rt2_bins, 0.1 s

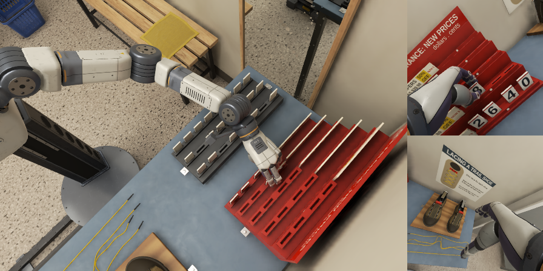R 498 6 506, 0 0 -100, 100 0 0, 96, tips 15 -12 123, 21 106 124, 4 106 125, -13 107 122, -28 104 102. L 571 620 98, 38 0 -93, -93 2 -38, 21, tips 16 -43 123, 21 -81 127, 4 -78 127, -9 -33 67, -20 -33 62. Base. Camera 713 439 990, -37 10 -92, 55 82 -13

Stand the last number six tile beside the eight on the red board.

0 128 128 128 128 128 128 0 128 128 128 128 128 128 128 128 128 128 128 128 128 128 128 128 127 133 128 128 128 201 128 128 128 128 128 128 128 128 128 128 128 128 128 128 128 128 128 128
